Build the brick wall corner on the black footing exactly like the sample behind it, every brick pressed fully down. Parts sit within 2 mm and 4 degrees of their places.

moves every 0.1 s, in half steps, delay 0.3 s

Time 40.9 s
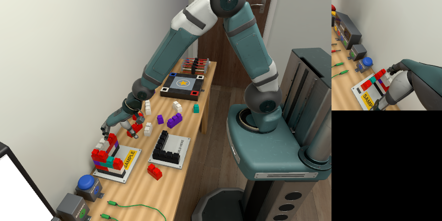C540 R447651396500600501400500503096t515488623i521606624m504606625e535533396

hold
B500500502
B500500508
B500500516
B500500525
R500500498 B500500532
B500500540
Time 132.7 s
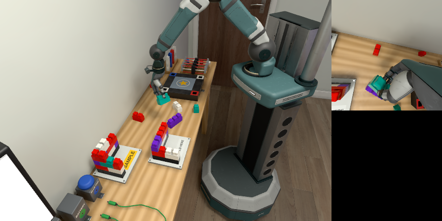C540 R485668476528580447461560570023t516526624i522564625m504564625e547544483

R516502370498556500500
R516504370498550500500
R514508372500542500500
R512514376500534500500
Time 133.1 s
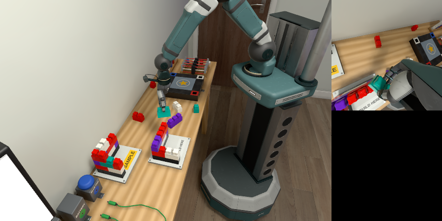C540 R487668449501580440497560580023t516526624i522564625m504564625e550543469

R508524400500524500500
R507528432500516500500
R503520468
R500506490
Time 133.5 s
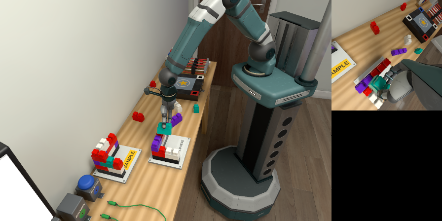C540 R490670422484579441520561577023t516526624i522564625m504564625e550547456

hold
hold
R500500502500502500500
hold
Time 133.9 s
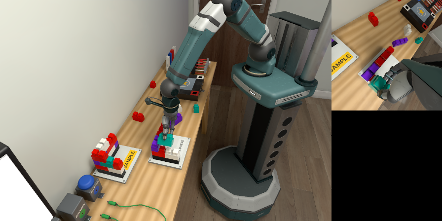C540 R490674416481579442523561576023t516526624i522564625m504564625e549550453

R500510504500500500500
R500528506500496500500
R500536506
R498530504
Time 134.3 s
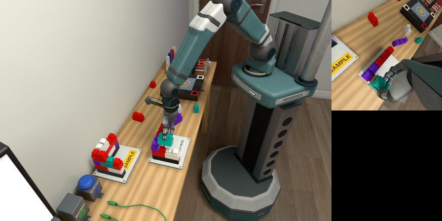C540 R490674416481579442524561576023t516526624i522564625m504564625e549550453

R498524502
R498528500
R498526500
hold
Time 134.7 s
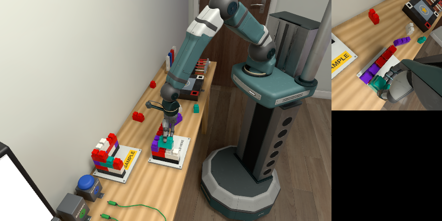C540 R490680417482579442523561576023t516526624i522564625m504564625e546553452

hold
hold
hold
R500502498t501510498i499495499m500498500
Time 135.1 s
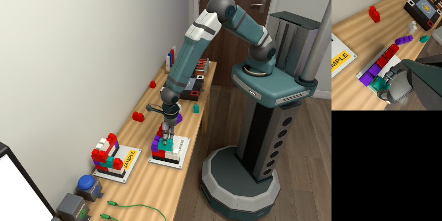C540 R490683417481579442522561576023t516525624i521563624m504563624e544555451

R500500498t501500500i500500501m500499500
Rt500498500i500502500m500502500
R500496498t500496500i500504500m500504500
R494476496t500492500i500510500m500511500
R490456492502502498500t500492500i500511500m500512500
R490458484t500496500i500510499m500511499
